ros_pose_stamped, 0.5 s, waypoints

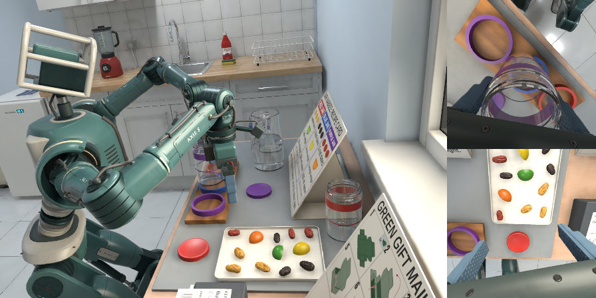R 412 -366 211, 0 -1 -100, -12 -99 1, 110. L 415 -51 163, 0 0 -100, -14 99 0, 88. Base. Camera 265 -1125 637, 17 90 -39, 96 -24 -12
right_pose: {position: {x: 0.4118, y: -0.3657, z: 0.2107}, orientation: {x: 0.998, y: -0.061, z: 0.001, w: 0.004}}
right_gripper: {position: 0.1100}
left_pose: {position: {x: 0.4153, y: -0.0507, z: 0.1632}, orientation: {x: -0.072, y: 0.997, z: 0.002, w: 0.000}}
left_gripper: {position: 0.0881}
base: {forward: 0.0000, left: 0.0000, turn_left: 0.000}

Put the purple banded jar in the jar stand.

right_pose: {position: {x: 0.4117, y: -0.3657, z: 0.2109}, orientation: {x: 0.998, y: -0.061, z: 0.001, w: 0.004}}
left_pose: {position: {x: 0.3849, y: -0.1374, z: 0.1506}, orientation: {x: -0.071, y: 0.997, z: 0.000, w: 0.001}}
left_gripper: {position: 0.0760}
base: {forward: -0.0002, left: 0.0000, turn_left: 0.000}
